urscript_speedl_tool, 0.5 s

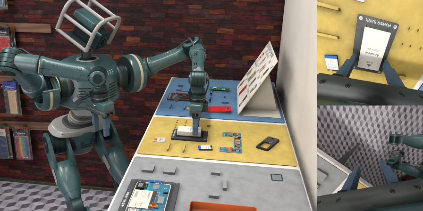R -211 625 1378, 0 100 0, -71 0 70, 50. L 151 679 1519, 0 100 0, 17 0 99, 66. Base. Camera 716, 0 36 93, 100 0 0

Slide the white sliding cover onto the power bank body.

speedl(in_tool([0.000, 0.000, 0.000, 0.00, 0.00, 0.00]), a=5) # right
rq_move(139) # right
speedl(in_tool([0.020, 0.021, -0.143, 0.00, 0.00, 0.00]), a=5) # left
rq_move(1) # left
set_base([0.000, 0.000, 0.000])
